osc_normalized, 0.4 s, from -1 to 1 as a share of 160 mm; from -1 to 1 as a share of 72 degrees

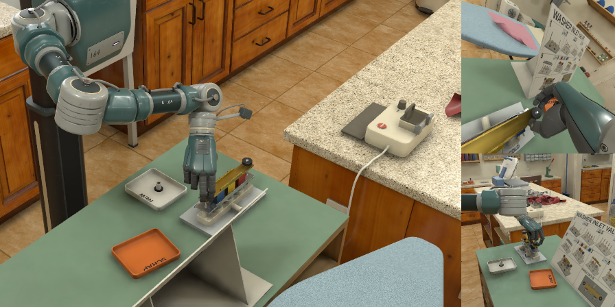R 540 -96 961, 3 -2 -100, 60 -80 3, 28, tips 15 25 124, 23 68 125, 6 69 126, -10 40 66, -22 39 60. Base. Camera 1312 -1154 2045, -45 67 -59, 81 59 5

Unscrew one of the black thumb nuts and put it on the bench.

[0.000, 0.000, -0.003, -0.008, -0.001, -0.420, 0.87, 0.001, 0.029, -0.001, 0.000, -0.030, 0.000, 0.000, -0.024, 0.000, 0.000, 0.000, 0.000, 0.000, 0.000, 0.000, 0.000, 0.000, 0.000]
